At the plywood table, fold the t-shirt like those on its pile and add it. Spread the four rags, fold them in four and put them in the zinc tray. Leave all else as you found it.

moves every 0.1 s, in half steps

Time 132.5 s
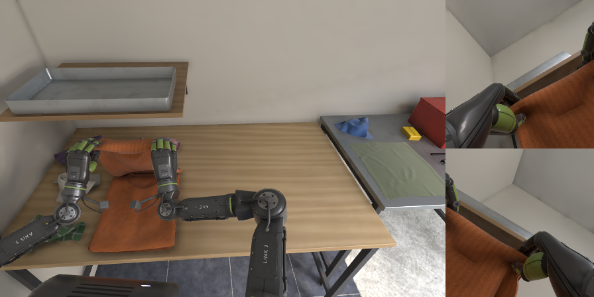C540 R450629406476507597498400506005t518540624i521560626m504559625r487554622l472554609e537636347 L400630403511507599499600493004t514459623i522440626m504440626r487445622l472446609e342655299

R493498523 L491496522 B487495499
R489498525 L492496525 B486495499
R487498523 L487496523 B486495500
R487498526 L486498525 B485495500
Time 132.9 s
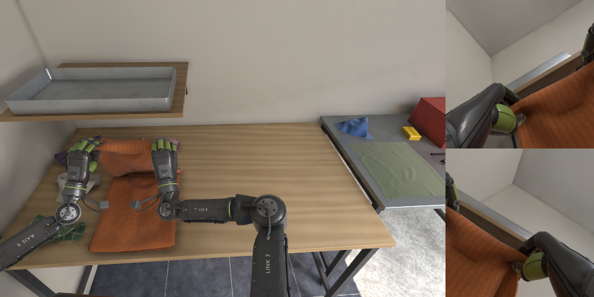C540 R450630407477507597498400506005t518540624i521560626m504559625r487554622l472554609e535636341 L401629403511507599499600493004t514459623i522440626m504440626r487445622l472446609e346656295

R487498526 L487498526 B485495500
R489498528 L487498526e509494516 B484494500
R489496528 L487496526500498500500 B484494500
R490496526 L489496525 B484495499
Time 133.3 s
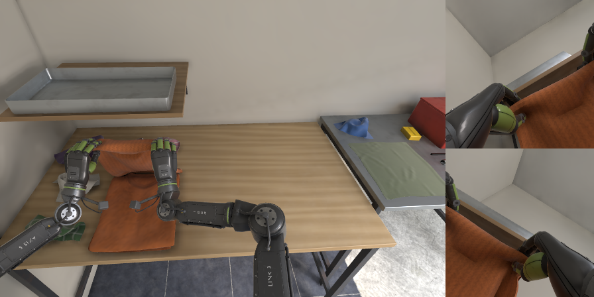C540 R450629406477507597498400506005t518540624i521560626m504559625r487554622l472554609e534638336 L401629403511507599499600493004t514459623i522440626m504440626r487445622l472446609e350655292

R489498525e475498501 L487496526 B485495499
R485500526500498500500 L486498528 B485494500
R487496526 L489496525 B486494500
R493498523 L491496522 B486495500
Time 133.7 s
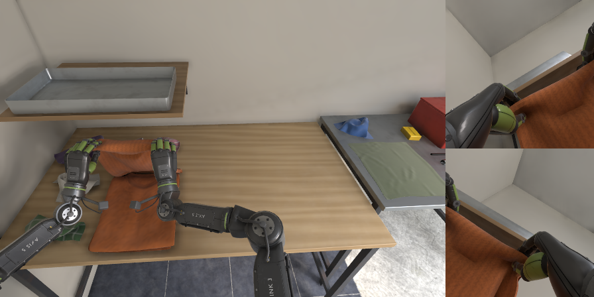C540 R450629407476507597498400506005t518540624i521560626m504559625r487554622l472554609e532638330 L401630403511507599499600493004t514459623i522440626m504440626r487445622l472446609e355656289

R491498522 L490496520 B487496500
R490498520 L488498519 B488496500
R490496518 L488498519 B489496499
R494498516 L493498517 B490496499
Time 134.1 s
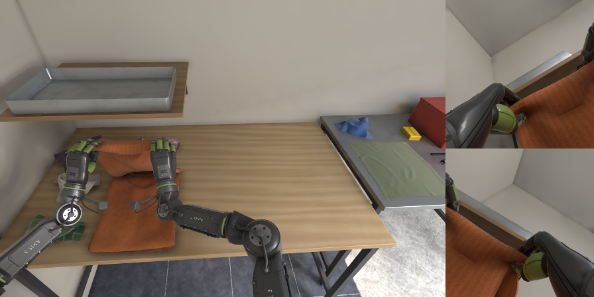C540 R449630406476507597498400507005t518540624i521560626m504559625r487554622l472554609e530640325 L400630403511507599500600493004t514459623i522440626m504440626r487445622l472446609e360656286

R497496513 L497496513 B491497500
R496496510 L496496510 B492498500
R496498507 L496494507 B494498500
R498498506 L498496506 B496498500
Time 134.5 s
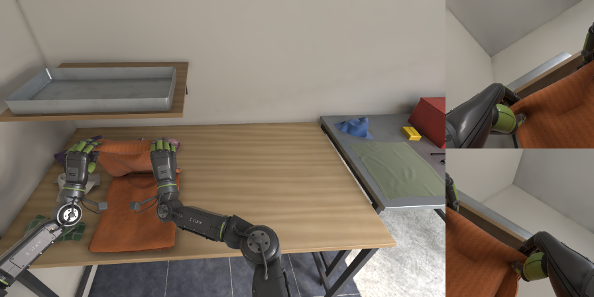C540 R449630406476507597498400506005t518540624i521560626m504559625r487554622l472554609e528640321 L400630402511507599500600493004t514459623i522440626m504440626r487445622l472446609e362656285

R500498506 L500498503 B497499500
L501498501
hold
hold
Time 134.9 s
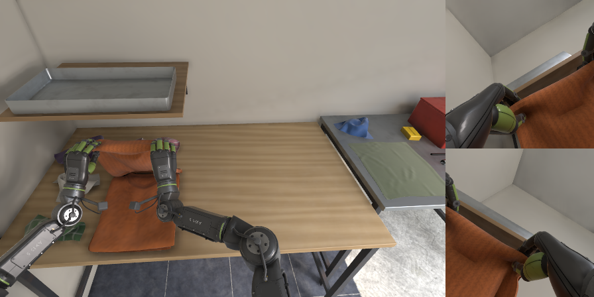C540 R449630406476507597498400507005t518540624i521560626m504559625r487554622l472554609e528641320 L400630403511507599500600493004t514459623i522440626m504440626r487445622l472446609e363657285

L503496497
hold
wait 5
R503496487497500500500 L502496489497500500500
R504496477493500499500 L504496477494500500500
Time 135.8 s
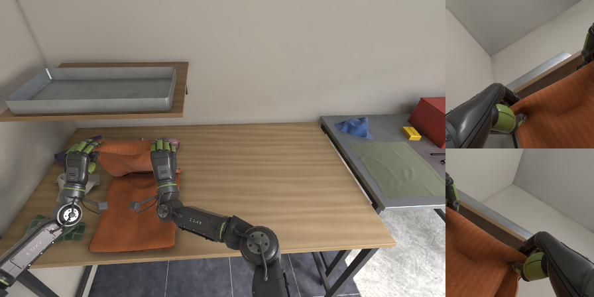C540 R449630405476508597498400507005t518540624i521560626m504559625r487554622l472554609e529640320 L400630402511508599499600492004t514459623i522440626m504440626r487445622l472446609e362656284

R505496464491500498500 L506494466492500500500
R507496456489500498500 L506496457487500502500
R507498453487500497500 L507498453485500502500
R507498453487502497500t499513495i500489496m501495498e521480497 L507500453486500501500
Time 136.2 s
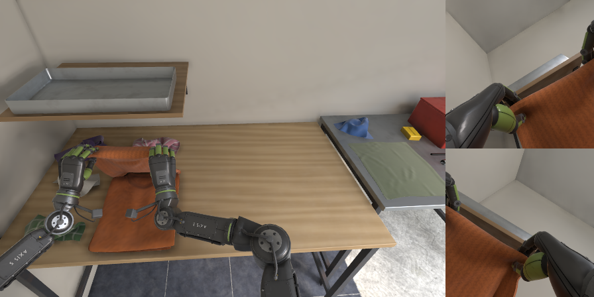C540 R450630397476516596496401516005t518540624i521560626m504559625r487554622l472554609e535638320 L401630394511517598499599483004t514460623i522440626m504440626r487445622l472446609e357654277

R506502454486502498500t499512496i500490497m501496499r501499500e520480496 L506500454487500502500
R504504456484500497500t499513495i500490496m500495498e517482496 L504504456486500504500
R506508457486500495500t498512496i499490497e515490498 L504508456485502502500
R506512457487500497500t498514494r500498499e513492498 L506512457486502501500
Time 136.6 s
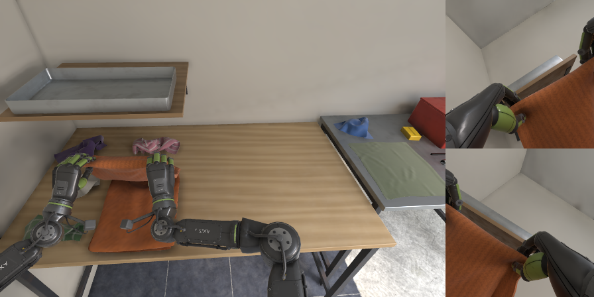C540 R451632387478527594493404526005t518539624i521559626m504558625r488554622l472554609e539634320 L401632384511527596497596473004t514460623i522441626m504440626r487445622l472446609e352650269

R505518459489500498500t498513496 L506518460489500501500
R503522463489500498500m501496499 L503522463489500501500t504473487
R504526466489500498500r500499500 L504524466487500502500
R504526466489500498500t499514495l500499500 L504526466487500502500
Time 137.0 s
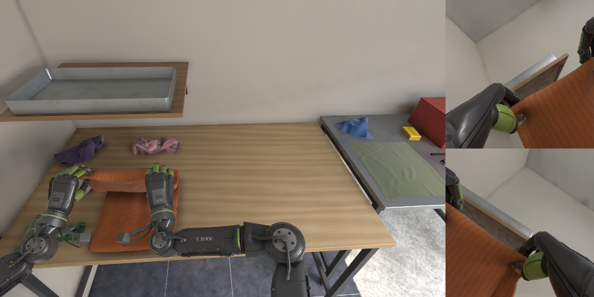C540 R451638379478536591492407535005t518539624i521559626m504558625r487553622l472554609e541635319 L402638376510536593496593465004t514460623i522441626m504441626r487445622l472446609e350648262

R505526467489500498500i500489496m500495498r500498500e503500500 L505528464489500501500
R505528467489500498500 L504528466489500501500
R504530469489500498500 L504528469487500502500
R505532470487500497500 L507530471487500502500
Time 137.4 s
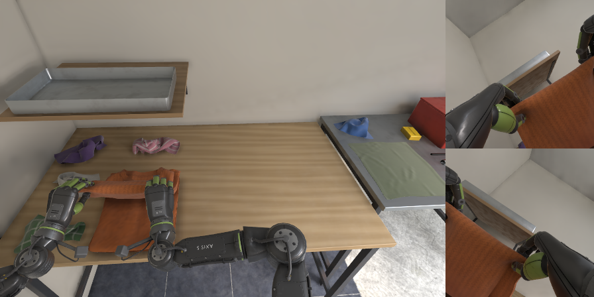C540 R452645373479544587490410543004t518539624i522559626m504558625r487552622l472553609e541636320 L402645369510544589495590456005t514460623i522441626m504441625r487445622l472446609e348648257

R505532473487500497500 L505532473489500501500
R504532474490500496500e499508501 L504534474489500501500
R504534474490500496500e494504500 L504534474487500502500
R503536473489500498500 L504534474487500502500
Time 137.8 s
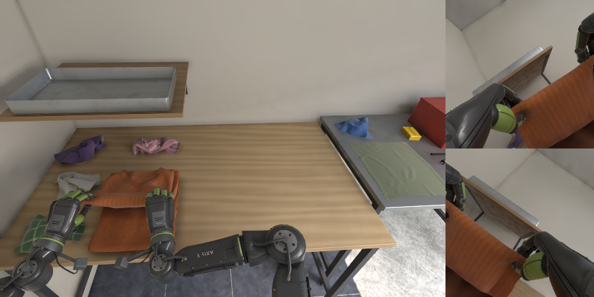C540 R452653367480552583488414550004t518539624i522559626m504558625r487552622l472553609e542637320 L403653364509552585494586449005t514460623i522441626m504441625r487445622l472446609e347648253

R504534477489500498500 L504534477489500501500e495498485
R503534479489500498500 L503536479489502501500e496494486
R504538480491500498500 L504538480490502502500
R503540479491500498500 L503538479490500502500
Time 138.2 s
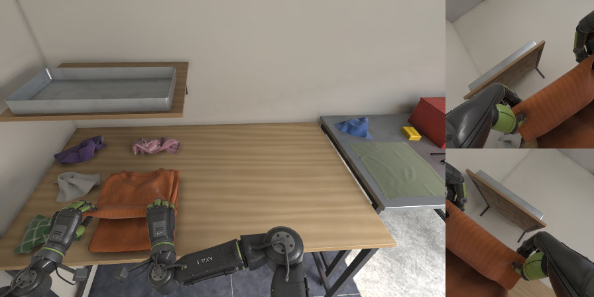C540 R453661362481558579486419557004t518539624i522559626m504558625r487552622l472553609e541641320 L403662359509558581493581442005t514461623i522441626m504441625r487445622l472446609e346648249

R502538480491500498500 L503538481489500501500
R502536483491500498500 L503536484492500500500
R503532487491500498500e494514500 L503530487493500502500
R502522491e492506500 L502522491
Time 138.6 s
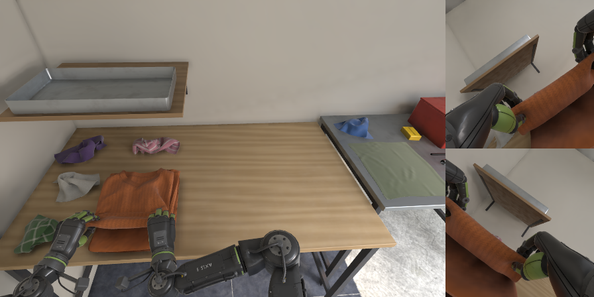C540 R453670359482564575485423562004t518539624i522559626m504557625r487552622l472553609e540645320 L404670356509563577493577437005t514461623i522442626m504441625r487445622l472446609e346649248

R501510496 L501510496497500500500
L501502499
hold
hold
L503496497
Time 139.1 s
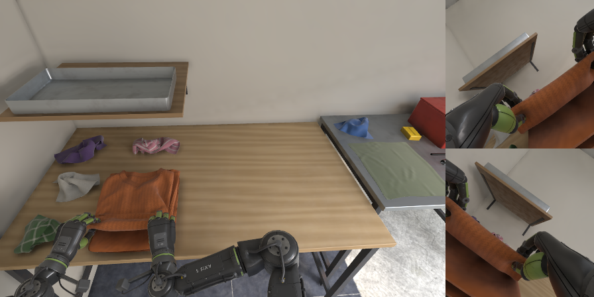C540 R453672359482564575485423562004t518539624i522559626m504557625r487552622l472553609e540645320 L404672356509564576493577436005t514461623i522442626m504441625r487445622l472446609e346649248

hold
hold
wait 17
R502502494503500503500 L501502496503500500500
R504506490507500504500 L501508493508500500500
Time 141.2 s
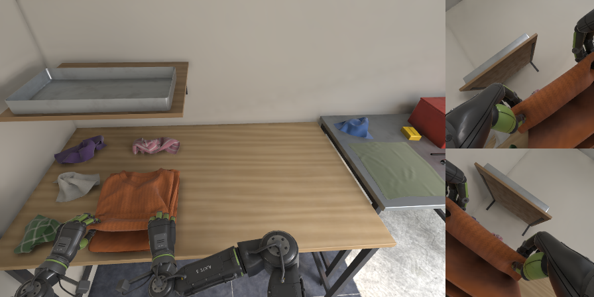C540 R453672358481563576486422561004t518539624i522559626m504557625r487552622l472553609e540646321 L404672355509563577493578438005t514461623i522442626m504441625r487445622l472446609e346649248

R505512488513500503500 L501514490514498499500
R503514487516500503500 L502516486517500499500
R505518486519500503500 L503518484517500499500
R505518486517500505500 L503518484517500499500
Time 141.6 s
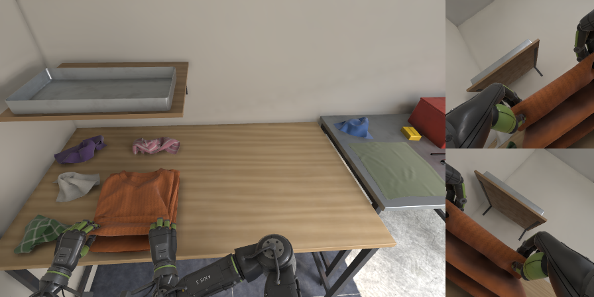C540 R453676356480553583487415551004t518539624i522559626m504557625r487552622l472553609e539650321 L404676353509553584494585448005t514461623i522442626m504441625r487445622l472446609e346652247

R503514487514500505500 L503514487515500498500
R504510490510500504500 L502508491510500498500
L502504494
hold
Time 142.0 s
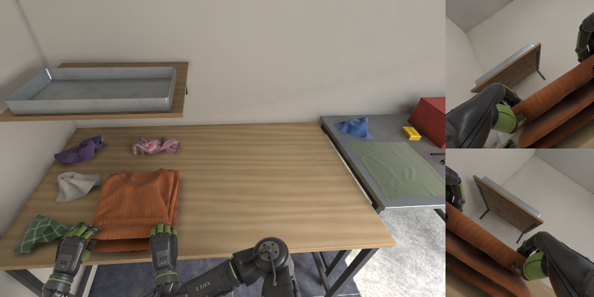C540 R454677355479547586489412546004t518539624i522559626m504558625r487552622l472553609e537654320 L404678352510547588495588453005t514461623i522442626m504441625r487445622l472446609e346654247

hold
R503498497
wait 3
R503498500 L503496500
L503496500503500500500
hold
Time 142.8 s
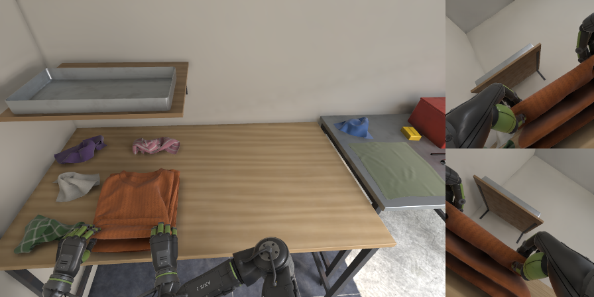C540 R454678355479547585489412546004t518539624i522559626m504558625r487552622l472553609e538654320 L404677352510547588495588454005t514461623i522442626m504441625r487445622l472446609e346654247

L501498499500500500500
hold
Rt498513495i499491497e501512499 Lt504477490i498515494m500508497
Rt498507497i499493498m500497499r500501499l500502500 Lt503481493i499512496m500507498
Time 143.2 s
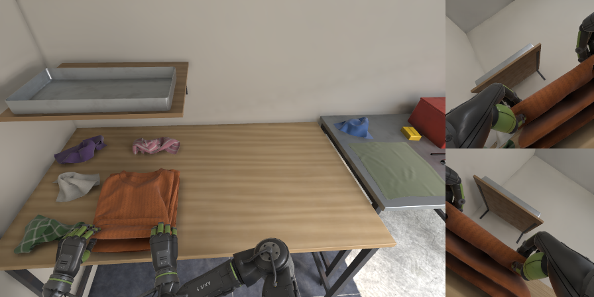C540 R454678355479548585489412546005t518539624i521559626m504557625r487552622l472553609e538654320 L404678352510547588495588453005t514461623i521441626m504441626r487445622l472446609e346654247

Rt497499499i499498499m501500500r500505499l500506500e501512499 Lt503483494i499511496
R503496497t497497500i500499499m500501500r500506500 L503494497499500501500t502491497i500507497m501504498r501499500l500497500
R501496496499500499500t497495500i500503499m500504500r500508500l500506500 L503494497497500500500t501502500i499500499m500499499r501494500l500494500
R501494496t497496500r500505500l500505500 L503494497t501506500i499498499m500498499r500493499l500494500
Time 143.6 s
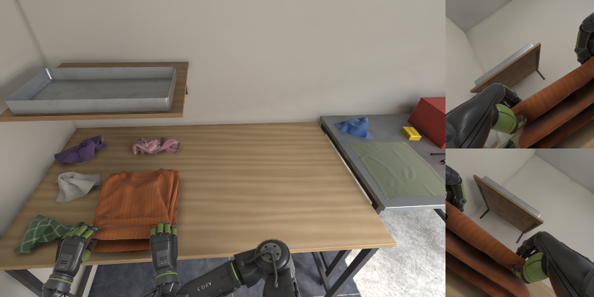C540 R454677354479548585488412547012t516533625i521560625m504560625r487560622l472561609e539656320 L404677352510548587495588452010t515464624i521440625m504440626r488442622l472441609e346654247

R501494496t498494500i500506500m500505500r500505500l500506500 L501496496t501508501i499496500m500496500r500492499l500493500
R501494496497500500500i500503501m500503500 L501494496499500501500t500507500i500496500m500496500r500495500l500493500
R502496494t500496500i500504501m500504500r500505500l500505500 L502494494497500500500t500508500i500495500m500495500r500495500l500493500
R502496494t501499500i500502500 L502494494497500500500t500503500
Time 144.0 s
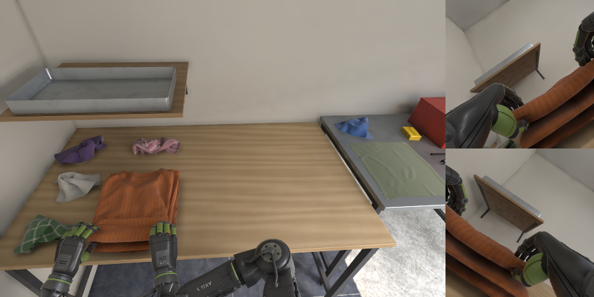C540 R454677354479549585488413548023t514528625i521565626m504565625r487565622l472567609e539655320 L404677351510549586495587451024t515474625i521435625m504434625r487435621l472433609e346653246

R504496493499500499500t501497500i500504500m500504500r500505500l500505500 L502496491t500503500i500496500m500496500r500495500l500495500
R502496489497500500500 L502494489497500500500t500501500
R503496484497500500500t500495500i500505500m500505500r500504500l500505500 L502494483t500503500i500496500m500496500r500495500l500495500
R503496479r500503500 L502494480r500497500
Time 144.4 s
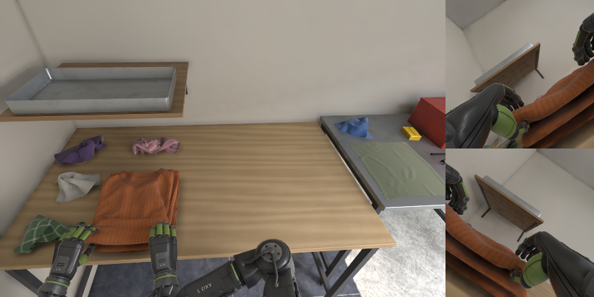C540 R454676351480551584488414549031t515524625i521570626m504570625r487570622l472572609e539655320 L404676348509551586495586450031t515476625i521430625m504430625r487429621l472427609e345652244

R504494474497500500500t500495500i500505500m500505500r500505500l500505500 L501496474497500500500t500505500i500495500m500495500r500496500l500495500
R505494470497500500500e500522497 L502496470496500502500r500497500
R507494468496500499500t500495500i500505500m500505500r500505500l500505500e504532496 L504494469496500502500t500505500i500495500m500495500r500495500l500495500
R508492470496500499500e504538493 L504492469494500500500l500497500
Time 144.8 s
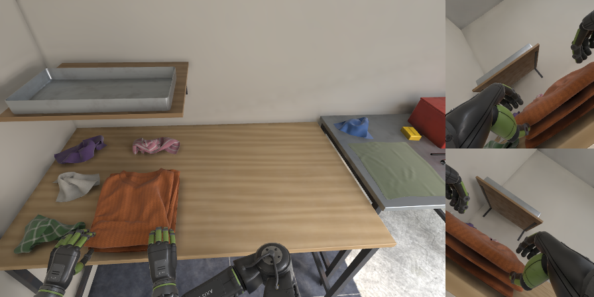C540 R455676345480553582487415552042t515519625i521575626m504575626r487576622l472578609e539659320 L404676342509553584494585447042t515481625i521425625m504425625r487424621l472422609e345651239

R508490470494500498500t500496500i500504500m500504500r500504500l501504500e500528494 L504490469494500500500t500504500i500496500m500496500r500496500l500496500
R510490471493500499500 L505488470493502502500
R508488475493500499500t500497500i500502500m500502500r500502500l500502500 L504488474492502500500t500503500i500497500m500498500r500497500l500497500
R506490481494500498500 L503488481494500500500
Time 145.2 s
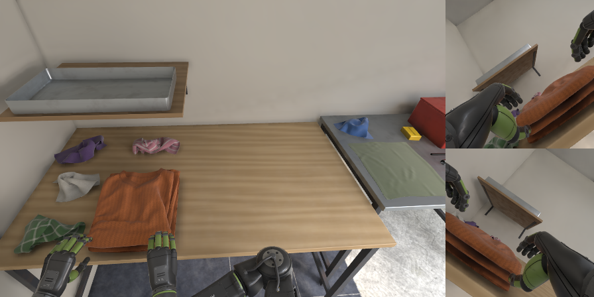C540 R456674339481558579486418556049t515515625i521578626m504579626r487579622l473581609e539663319 L405674336509558581493582443049t515485625i521421625m504421625r487421621l472418609e345649232

R505492488 L505492488497500500500i500499500m500499500r500499500
hold
R503498500
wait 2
L501498499
L500496500499498501500
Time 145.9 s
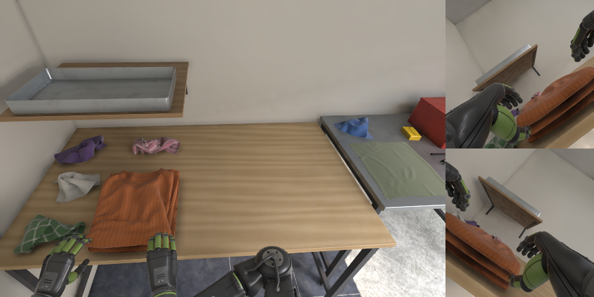C540 R457673338481558579486419557050t515514625i521579626m504579626r487579622l472581609e539663319 L405673335509558581493581442050t515486625i521421625m504421625r487420621l472418609e345648230

L493484502493496502500
L485470505489494501500
R501498499 L472458510483490501500
L465452515477488501500
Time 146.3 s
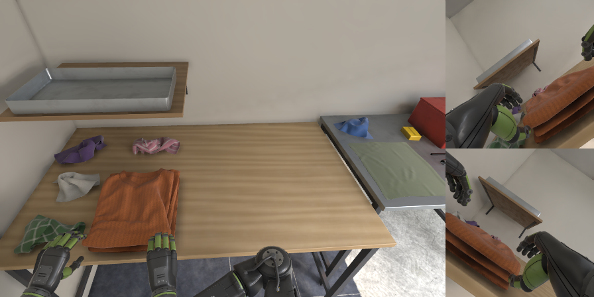C540 R457673338481558579486419557050t515514625i521579626m504579626r487579622l472581609e539663319 L401669336505565576496576435050t515486625i521421625m504421625r487420621l472418609e345647229

L463456521475486501500
L463466523473486500500
L462478525474486499500
L462486525474486499500
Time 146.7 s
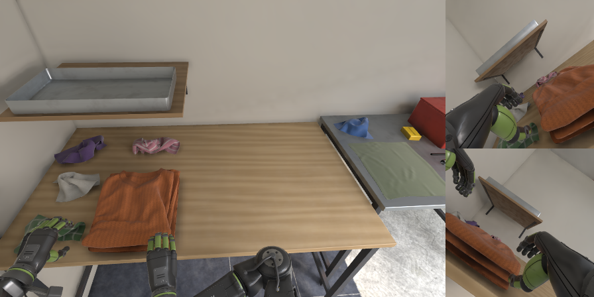C540 R457674338481558579486419557050t515514625i521579626m504579626r487579622l472581609e539663319 L392662341498578562503562422050t515486625i521421625m504421625r487420621l472418609e345646232

L460492526474486499500
L462494528473484497500
L461496532474484496500
L462496536477484496500
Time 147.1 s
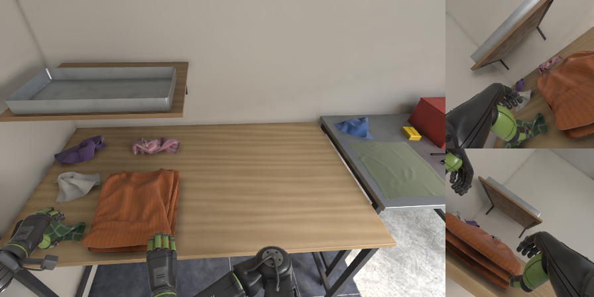C540 R457674338481558579486419557050t515514625i521579626m504579626r487579622l472581609e539663319 L383661346494589545513545412050t515486625i521421625m504421625r487420621l472418609e345647242

Re500502500 L461496538477482496500e507490552
L461496538477482496500
L461494538478482494500
L461498538477484493500
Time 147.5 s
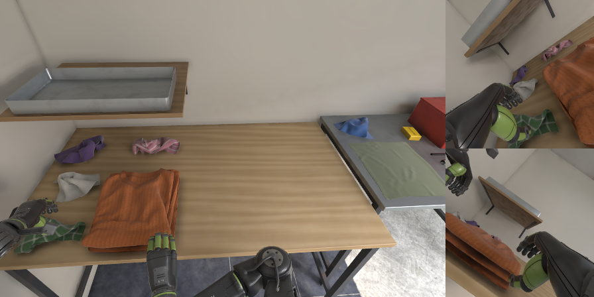C540 R457674338481558579486419557050t515514625i521579626m504579626r487579622l472581609e539663319 L374661354493596528526528408050t515486625i521421625m504421625r487420621l472418609e347645254

L460496539477484493500
L461496538478484494500
L469496532483486495500
L479496521489490498500
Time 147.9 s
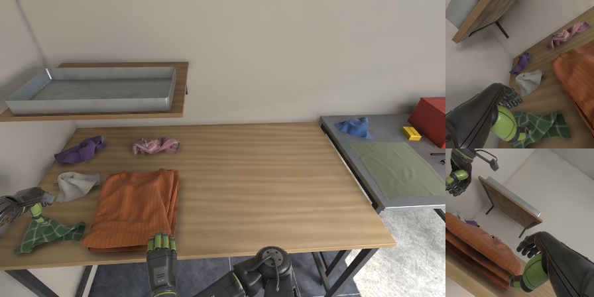C540 R457674338481558579486419557050t515514625i521579626m504579626r487579622l472581609e539663319 L366661362497599511537511408050t515486625i521421625m504421625r487420621l472418609e351642266

L489496509494494500500
hold
hold
L503498497
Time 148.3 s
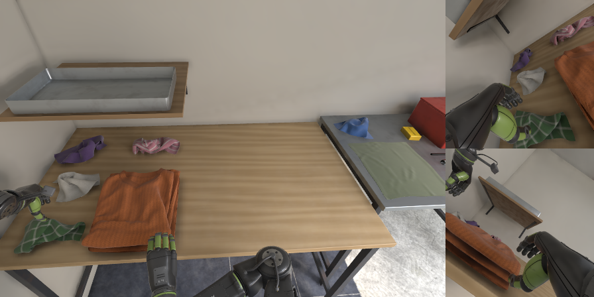C540 R457674338481558579486419557050t515514625i521579626m504579626r487579622l472581609e539663319 L365661363497600508540509409050t515486625i521421625m504421625r487420621l472418609e352642268

L504500498500500500500t501498500m500501500r500501500l500501500
L511510497499504499500t500499500i500501500
L519520493497510500500t500499500i501500500r500503500l500503500
L528534490497514500500t500495499i500503500m500502499
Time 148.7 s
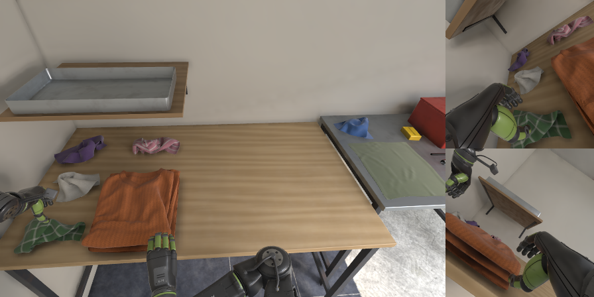C540 R457674338481558579486419557050t515514625i521579626m504579626r487579622l472581609e539663319 L366664363497600507537508407048t515485625i521421625m504421625r487421621l472419609e352643268

L538546488497518500500t500497500i500504500m500504500r500503500l500503500
L542552486496520499500t501493499m500502500r500502500l500502500
L540550488496522499500t500498500i500504500m500504500r500503500l500503500
L538550488496520499500t500494500m500501500
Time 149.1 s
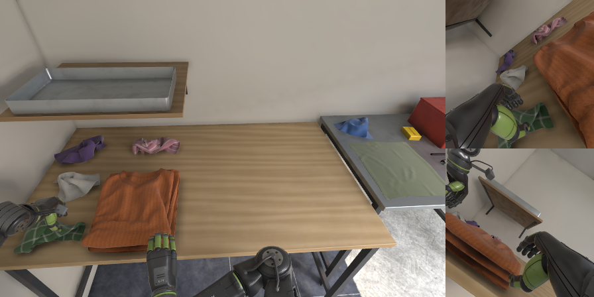C540 R457674338481558579486419557050t515514625i521579626m504579626r487579622l472581609e539663319 L374675360498600505523505403039t515479624i521425625m504425625r487425621l472423609e351646265

L538552488496520499500t500500501m500503500r500503500l500502500
L531550490497514497500t500497500i500502500m500501500
L519546493499510499500t500502500i500501500m500501500r500501500l500501500
L510538495
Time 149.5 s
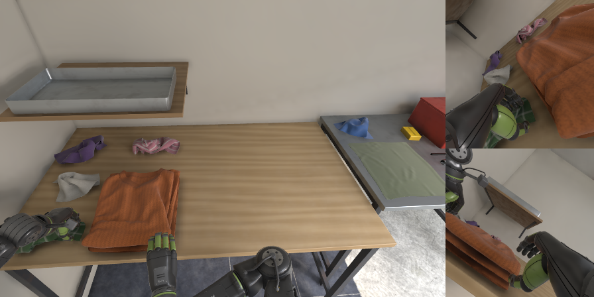C540 R457674338481558579486419557050t515514625i521579626m504579626r487579622l472581609e539663319 L380686358500600502512502401034t515477624i521428625m504427625r487427621l472425609e350650264

L503530497
L501520499
L501514499
hold
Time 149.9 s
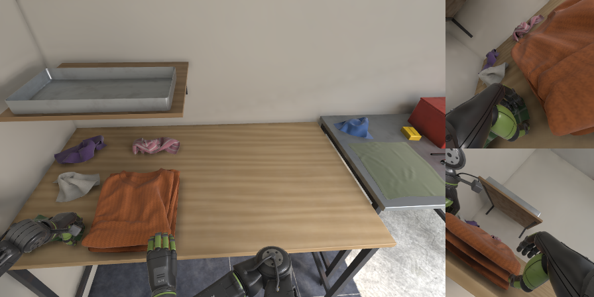C540 R457674338481558579486419557050t515514625i521579626m504579626r487579622l472581609e539663319 L381691358500600503511503401036t515479624i521428625m504427625r487427621l472425609e350651264

hold
Lm500501500
hold
Lm500500501r500503500l500503500
L503504497t500495499i500502500m500501500r500505500l500506500
L501504496t501489498i500505499m500502499r500505500
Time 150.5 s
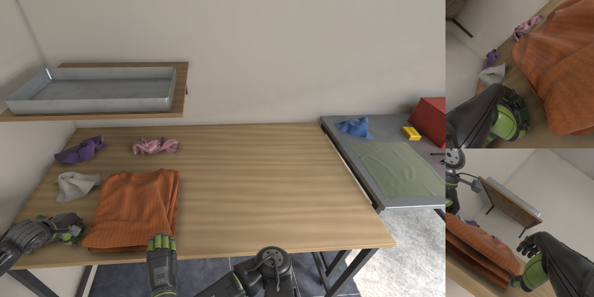C540 R457674338481558579486419557050t515514625i521579626m504579626r487579622l472581609e539663319 L381692358500600503511503401034t515477624i521429625m504428625r487431621l472429609e350651264

L502502494t502481496i500509498m500505499
L502502494t501482495i500509498m500505499r500502500l500502500
Lt502479493i499512497m500508499r500502500l500503500
L502500494t501484494i499511498m500508499r500503500l500504500
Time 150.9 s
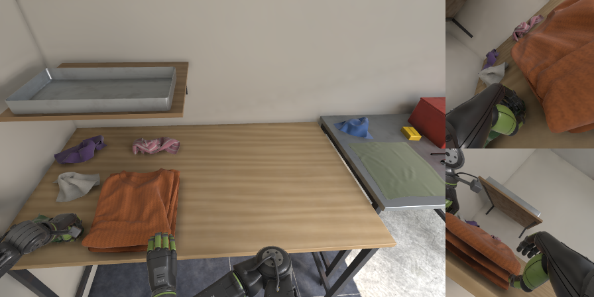C540 R457674338481558579486419557050t515514625i521579626m504579626r487579622l472581609e539663319 L381692358500600503511503401002t517455618i520441623m504435623r487434621l472433609e350651263

Li500508498r500504500l500504500
L501500496t501492497i500508498m500505499r500505500l500505500
L501500496t501493498r500505500l500504500
L502500494m501504500r500504500l500503500
